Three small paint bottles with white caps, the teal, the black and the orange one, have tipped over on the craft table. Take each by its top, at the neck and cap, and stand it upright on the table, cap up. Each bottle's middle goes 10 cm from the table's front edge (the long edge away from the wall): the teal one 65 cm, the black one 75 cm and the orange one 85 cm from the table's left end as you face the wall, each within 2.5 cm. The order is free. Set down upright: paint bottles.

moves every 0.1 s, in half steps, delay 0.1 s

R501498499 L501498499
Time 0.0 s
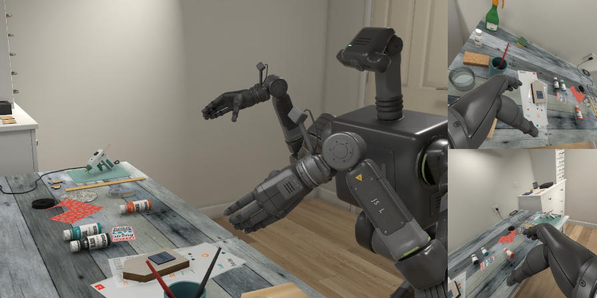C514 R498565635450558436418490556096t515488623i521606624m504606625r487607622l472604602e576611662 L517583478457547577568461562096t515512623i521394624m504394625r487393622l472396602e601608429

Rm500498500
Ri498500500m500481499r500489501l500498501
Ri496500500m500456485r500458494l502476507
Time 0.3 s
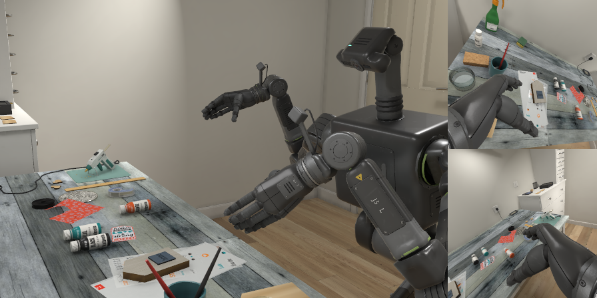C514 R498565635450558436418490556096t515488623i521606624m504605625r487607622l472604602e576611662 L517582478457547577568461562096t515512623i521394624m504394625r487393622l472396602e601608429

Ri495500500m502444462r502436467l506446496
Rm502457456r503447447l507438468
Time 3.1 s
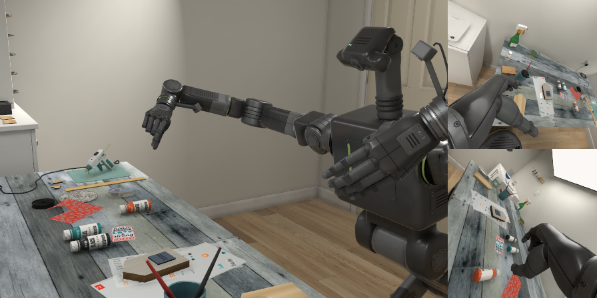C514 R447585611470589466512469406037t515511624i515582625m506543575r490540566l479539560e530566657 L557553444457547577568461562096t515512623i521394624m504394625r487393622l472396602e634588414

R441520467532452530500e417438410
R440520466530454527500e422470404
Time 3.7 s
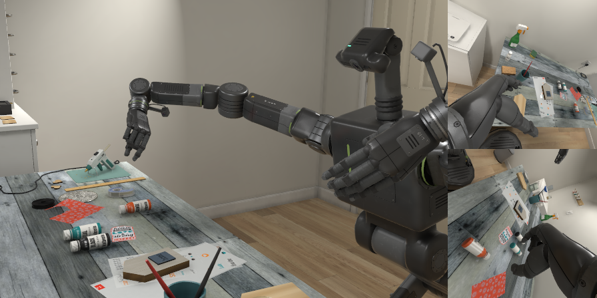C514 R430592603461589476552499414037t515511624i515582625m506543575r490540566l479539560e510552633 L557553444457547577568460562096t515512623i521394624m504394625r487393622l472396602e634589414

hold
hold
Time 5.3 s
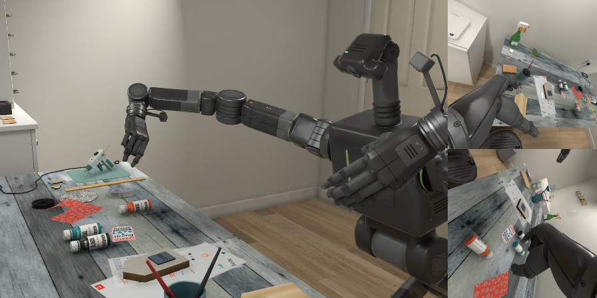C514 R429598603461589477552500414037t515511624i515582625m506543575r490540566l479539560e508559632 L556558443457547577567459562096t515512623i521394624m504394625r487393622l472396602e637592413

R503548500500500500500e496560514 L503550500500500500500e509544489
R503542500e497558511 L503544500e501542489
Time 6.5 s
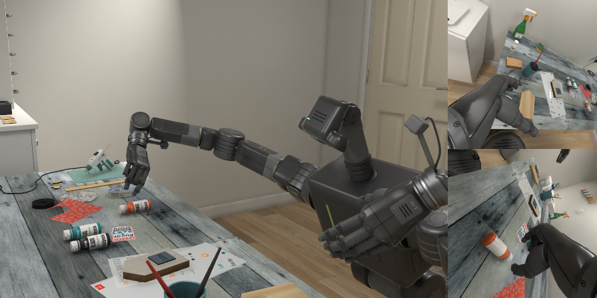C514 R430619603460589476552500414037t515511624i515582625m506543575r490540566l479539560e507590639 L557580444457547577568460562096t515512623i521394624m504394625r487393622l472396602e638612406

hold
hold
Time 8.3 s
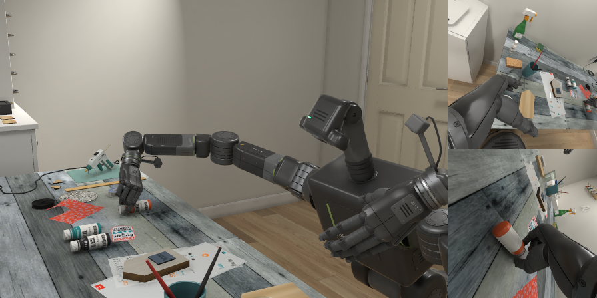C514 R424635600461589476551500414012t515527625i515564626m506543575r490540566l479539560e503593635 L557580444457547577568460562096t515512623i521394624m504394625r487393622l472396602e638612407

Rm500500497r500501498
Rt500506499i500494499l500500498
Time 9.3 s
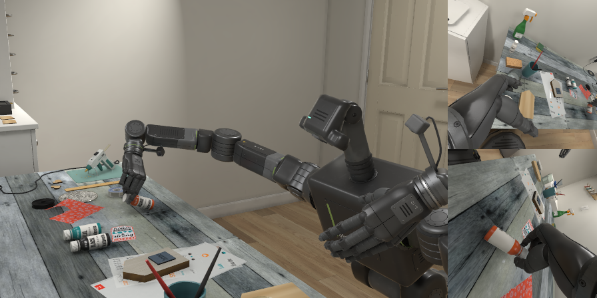C514 R428625602463591478551500414011t515527625i515563626m506544570r490540563l478540557e505590637 L557580444457547577568460562096t515512623i521394624m504394625r487393622l472396602e638612407

R544460525505500493500
R543466524503500495500
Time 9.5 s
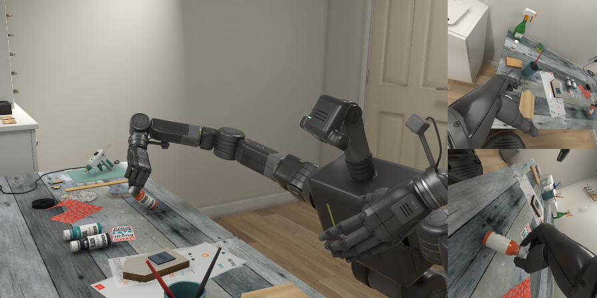C514 R432621605465592480551500414011t515527625i515562626m506544570r490540563l478540557e508590639 L557580444457547577568460562096t515512623i521394624m504394625r487393622l472396602e638612407

R540468521502500496500
R534466517
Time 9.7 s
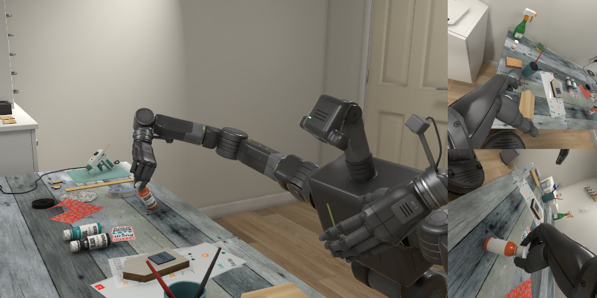C514 R436617608467592481551500414010t515528625i515562626m506544570r490540563l478540557e510590642 L557580444457547577568460562096t515512623i521394624m504394625r487393622l472396602e638612407

R526466511
R518470508
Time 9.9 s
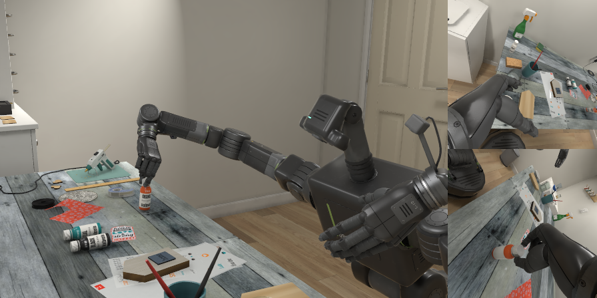C514 R440614610468593481551500414009t515528625i515561626m506544570r490540563l478540557e512591644 L557580444457547577568460562096t515512623i521394624m504394625r487393622l472396602e638612407

R512480505
hold
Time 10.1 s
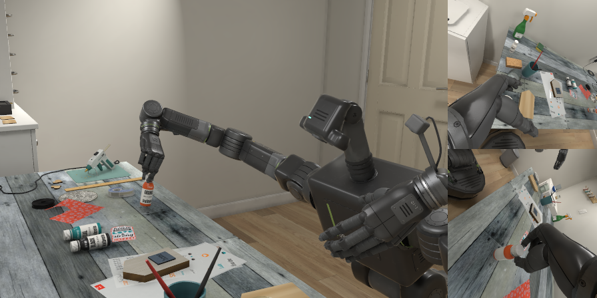C514 R442611611468593481551500414009t515529625i515561626m506544570r490540563l478540557e512591644 L557580444457547577568460562096t515512623i521394624m504394625r487393622l472396602e638612407

hold
hold
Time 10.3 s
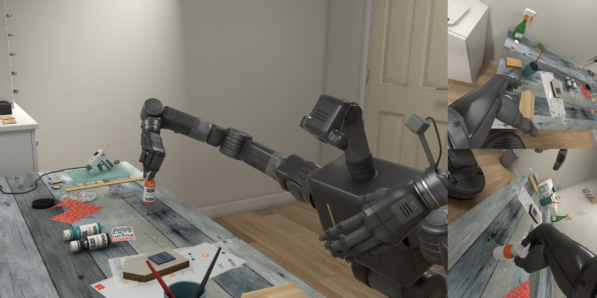C514 R442610611468593481551500414009t515529625i515561626m506544570r490540563l478540557e513591644 L557580444457547577568460562096t515512623i521394624m504394625r487393622l472396602e638612407

hold
hold
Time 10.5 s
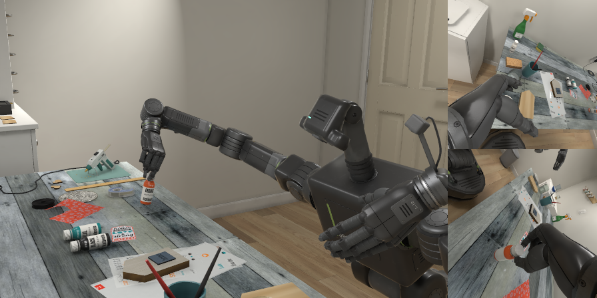C514 R442611611468593481551500414009t515529625i515561626m506544570r490540563l478540557e513591644 L557580444457547577568460562096t515512623i521394624m504394625r487393622l472396602e638612407

hold
hold
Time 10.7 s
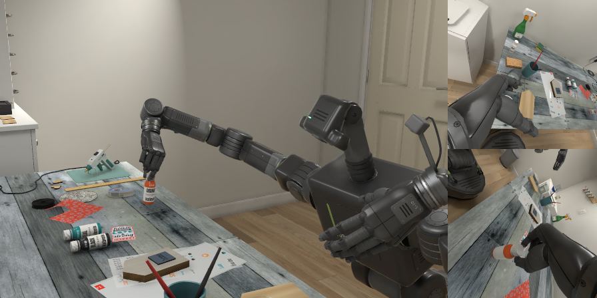C514 R442611611468593481551500414009t515529625i515561626m506544570r490540563l478540557e513591644 L557580444457547577568460562096t515512623i521394624m504394625r487393622l472396602e638612407

hold
hold
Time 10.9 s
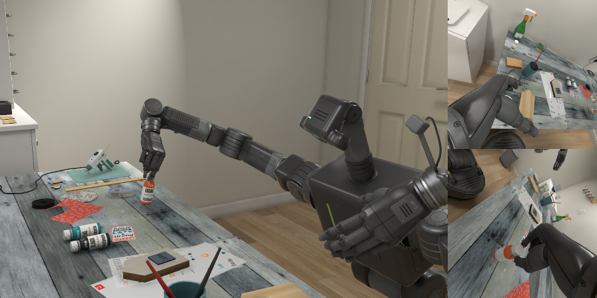C514 R442611611468593481551500414009t515529625i515561626m506544570r490540563l478540557e513591644 L557580444457547577568460562096t515512623i521394624m504394625r487393622l472396602e638612407

hold
hold
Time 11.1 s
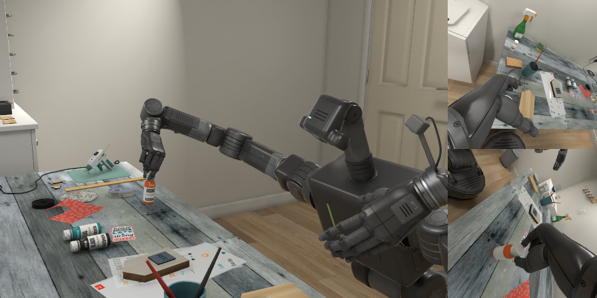C514 R442611611468593481551500414009t515529625i515561626m506544570r490540563l478540557e513591644 L557580444457547577568460562096t515512623i521394624m504394625r487393622l472396602e638612407

hold
hold
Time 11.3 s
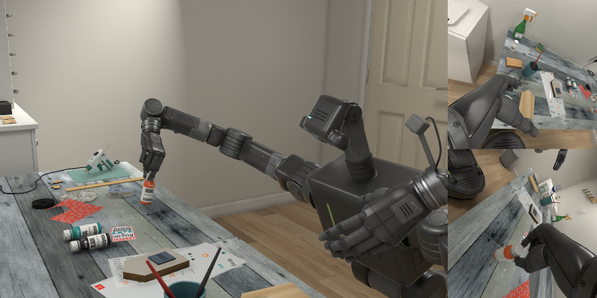C514 R442611611468593481551500414009t515529625i515561626m506544570r490540563l478540557e513591644 L557580444457547577568460562096t515512623i521394624m504394625r487393622l472396602e638612407

hold
hold
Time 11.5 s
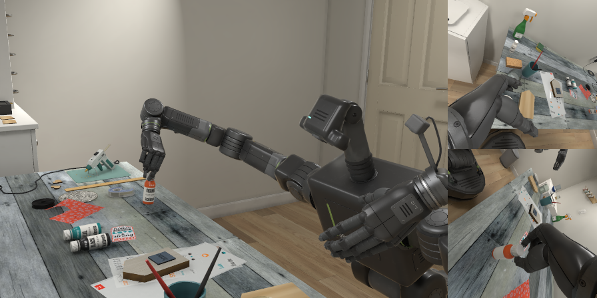C514 R442611611468593481551500414009t515529625i515561626m506544570r490540563l478540557e513591644 L557580444457547577568460562096t515512623i521394624m504394625r487393622l472396602e638612407

hold
hold
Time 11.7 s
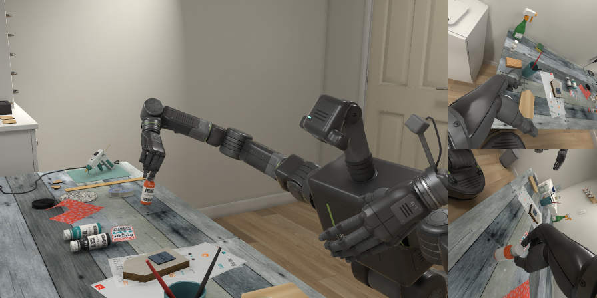C514 R442611611468593481551500414009t515529625i515561626m506544570r490540563l478540557e513591644 L557580444457547577568460562096t515512623i521394624m504394625r487393622l472396602e638612407

Rt501503499r500500499
hold
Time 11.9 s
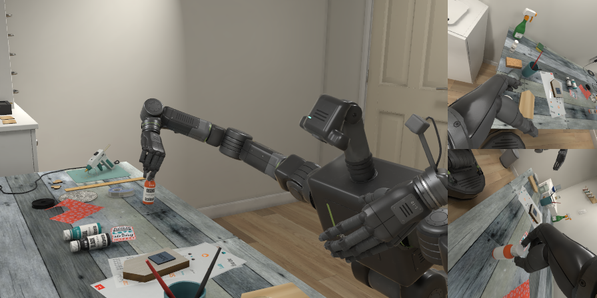C514 R442611611468593481551500414008t515529625i515561626m506544570r490540563l478540557e513591644 L557580444457547577568460562096t515512623i521394624m504394625r487393622l472396602e638612407

hold
hold
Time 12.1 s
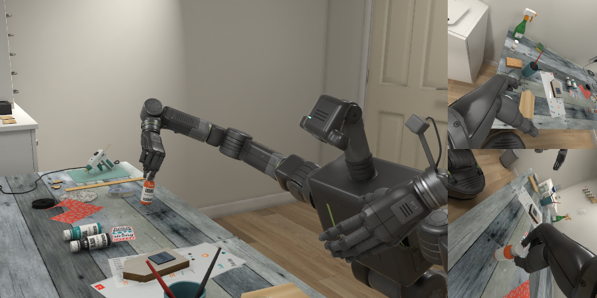C514 R442611611468593481551500414008t516529624i515561626m506544570r490540562l478540557e513591644 L557580444457547577568460562096t515512623i521394624m504394625r487393622l472396602e638612407

hold
hold
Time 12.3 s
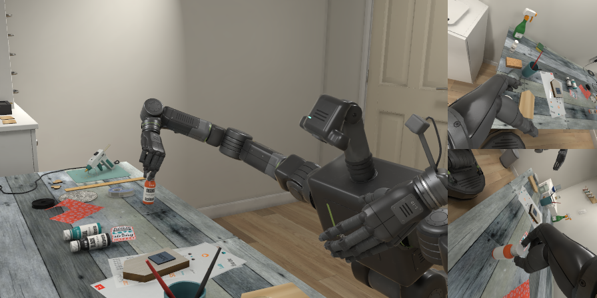C514 R442611611468593481551500414008t516529624i515561626m506544570r490540562l478540557e513591644 L557580444457547577568460562096t515512623i521394624m504394625r487393622l472396602e638612407

hold
hold
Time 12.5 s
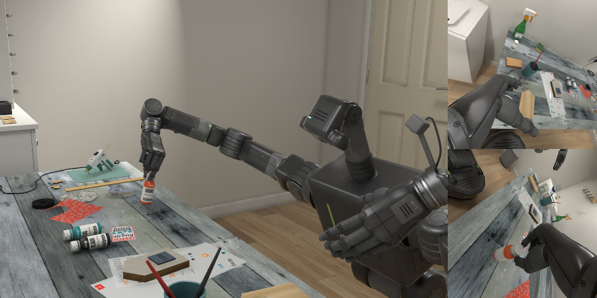C514 R442611611468593481551500414008t516529624i515561626m506544570r490540562l478540557e513591644 L557580444457547577568460562096t515512623i521394624m504394625r487393622l472396602e638612407

hold
hold
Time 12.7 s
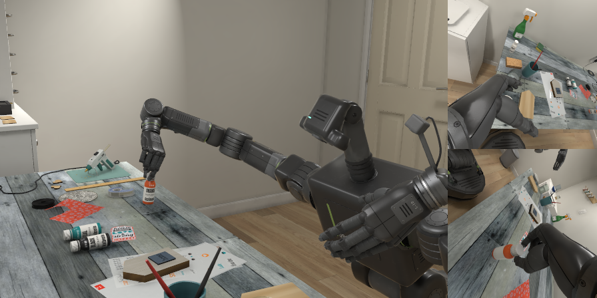C514 R442611611468593481551500414008t516529624i515561626m506544570r490540562l478540557e513591644 L557580444457547577568460562096t515512623i521394624m504394625r487393622l472396602e638612407

hold
hold
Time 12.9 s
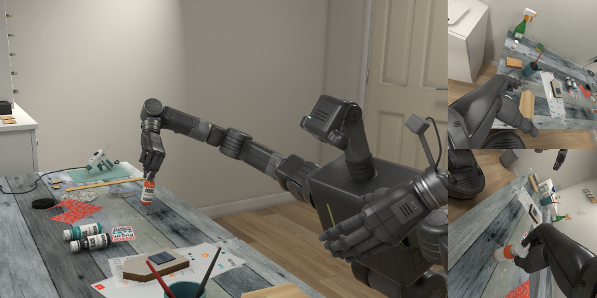C514 R442611611468593481551500414008t516529624i515561626m506544570r490540562l478540557e513591644 L557580444457547577568460562096t515512623i521394624m504394625r487393622l472396602e638612407

hold
hold
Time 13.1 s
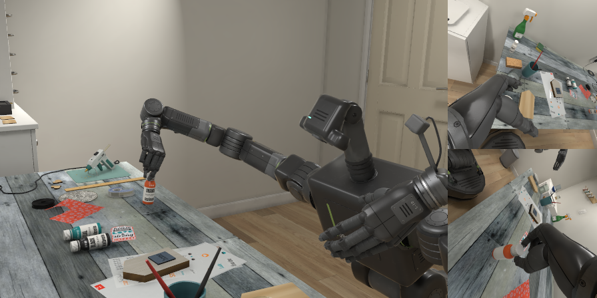C514 R442611611468593481551500414008t516529624i515561626m506544570r490540562l478540557e513591644 L557580444457547577568460562096t515512623i521394624m504394625r487393622l472396602e638612407

hold
hold
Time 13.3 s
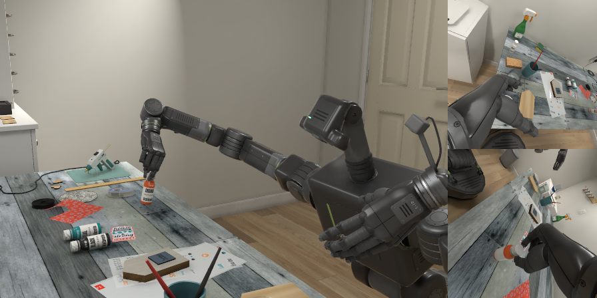C514 R442611611468593481551500414008t516529624i515561626m506544570r490540562l478540557e513591644 L557580444457547577568460562096t515512623i521394624m504394625r487393622l472396602e638612407

hold
R513498499500504500500
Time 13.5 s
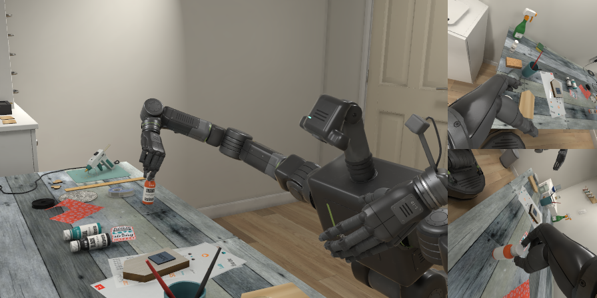C514 R442611611468593481551500414008t516529624i515561626m506544570r490540562l478540557e513591644 L557580444457547577568460562096t515512623i521394624m504394625r487393622l472396602e638612407

R526500499499508499500
R534502499496512498500
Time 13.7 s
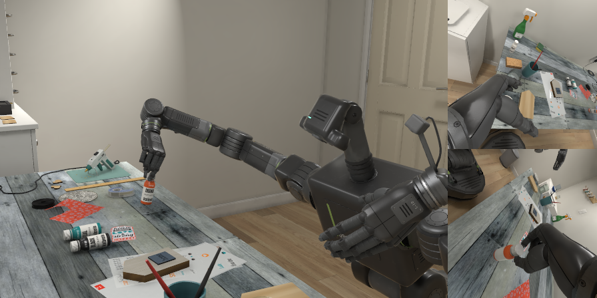C514 R443611611468593482550500413008t516529624i515561626m506544570r490540562l478540557e513592645 L557580444457547577568460562096t515512623i521394624m504394625r487393622l472396602e638612407

R534506499496514498500
R531508499496512498500
